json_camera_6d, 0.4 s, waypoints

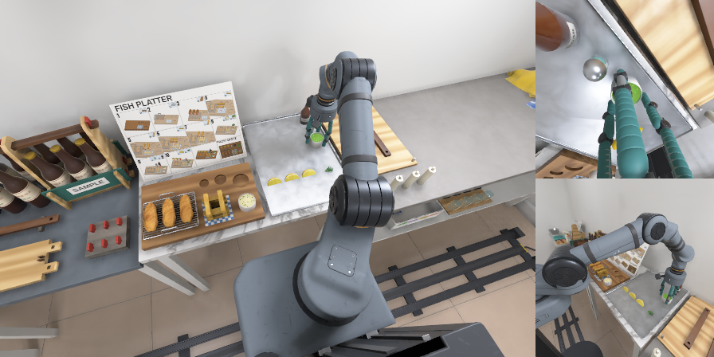R 210 -171 1030, 0 55 83, 96 -23 15, 65. Base. Camera 803, 0 -55 -84
{"arm": {"position": [0.210, -0.171, 1.030], "rotation": [-0.279, -0.801, 0.530, 0.960, -0.234, 0.151], "gripper": 0.065}, "base": [0.000, 0.000, 0.000]}

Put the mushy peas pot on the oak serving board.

{"arm": {"position": [0.210, -0.172, 1.029], "rotation": [-0.280, -0.801, 0.530, 0.960, -0.235, 0.151], "gripper": 0.054}, "base": [0.000, 0.000, 0.000]}
